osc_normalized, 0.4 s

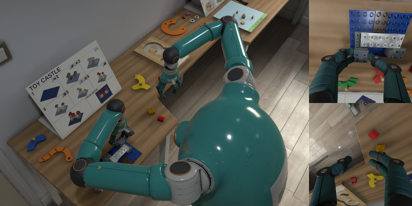R 366 -252 131, -1 1 -100, 61 79 0, 41, tips 0 -30 145, 12 28 147, -12 28 147. L 443 57 56, 0 1 -100, 13 99 1, 26, tips 0 23 145, 12 -20 147, -12 -20 147. Base. Camera -56 599 1195, 32 -55 -77, -86 -52 1

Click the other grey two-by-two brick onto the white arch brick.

[0.000, 0.000, 0.000, 0.000, 0.000, 0.000, 0.36, 0.000, 0.000, 0.000, 0.000, 0.000, 0.000, 0.000, 0.000, 0.000, -0.014, -0.004, -0.027, 0.000, 0.001, 0.004, 0.82, 0.000, -0.034, -0.014, 0.000, 0.022, -0.011, 0.000, 0.022, -0.011, 0.000, 0.000, 0.000]
